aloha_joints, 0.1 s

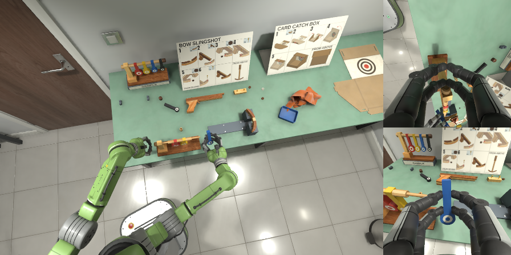R joints 84 -16 47 62 88 -90 36, 342 -622 997, 87 -18 -45, -19 -98 3, 10, tips 18 -13 146, 18 13 147, -18 13 146, -18 -13 146. L joints -52 27 36 37 33 -94 -119, 458 -320 1004, 16 -32 -93, 92 -30 26, 0, tips 19 6 146, 18 -7 146, -18 -8 146, -18 5 146. Torso joints 832. Base. Camera 165 -417 2052, 25 -14 -96, -47 -88 0
[-0.910, 0.469, 0.622, 0.650, 0.569, -1.647, -2.084, 0.00, 0.019, 0.006, 0.146, 0.018, -0.007, 0.146, -0.018, -0.008, 0.146, -0.018, 0.005, 0.146, 1.460, -0.279, 0.827, 1.077, 1.528, -1.566, 0.622, 0.08, 0.018, -0.013, 0.146, 0.018, 0.013, 0.147, -0.018, 0.013, 0.146, -0.018, -0.013, 0.146, 0.832, 0.000, 0.000, 0.000]

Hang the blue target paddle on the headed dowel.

[-0.910, 0.469, 0.622, 0.650, 0.569, -1.647, -2.083, 0.00, 0.019, 0.003, 0.145, 0.018, -0.004, 0.144, -0.018, -0.005, 0.144, -0.018, 0.001, 0.145, 1.449, -0.321, 0.773, 1.079, 1.514, -1.421, 0.581, 0.00, 0.018, 0.006, 0.137, 0.018, -0.015, 0.133, -0.018, -0.010, 0.134, -0.018, 0.012, 0.133, 0.832, 0.000, 0.000, 0.000]
